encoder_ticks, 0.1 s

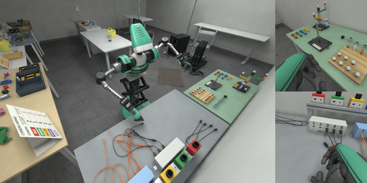R joints 99 80 -102 94 103 -33 25, 571 -360 893, 7 49 -87, 99 -15 -1, 9, tips 18 30 106, 18 64 108, 6 43 74, -10 40 66, -21 39 59. L joints 60 116 -55 131 -121 55 -69, 440 470 990, 44 -20 -88, -42 -91 0, 14, tips 17 -27 107, 17 -68 108, 6 -43 74, -10 -40 66, -21 -39 59. Torso joints 214. Base. Camera 1010 -765 1748, -58 46 -68, 61 79 2
3179,2961,885,3123,3220,1667,2332,9,18,30,106,18,64,108,6,43,74,-10,40,66,-21,39,59,2734,3373,1422,3534,670,2668,1265,14,17,-27,107,17,-68,108,6,-43,74,-10,-40,66,-21,-39,59,214,0,0,2048

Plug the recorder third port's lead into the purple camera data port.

3150,2950,878,3109,3230,1700,2314,17,17,25,107,17,69,108,6,43,74,-10,40,66,-21,39,59,2734,3372,1423,3534,670,2669,1265,13,17,-27,107,17,-68,108,6,-43,74,-10,-40,66,-21,-39,59,214,0,0,2048
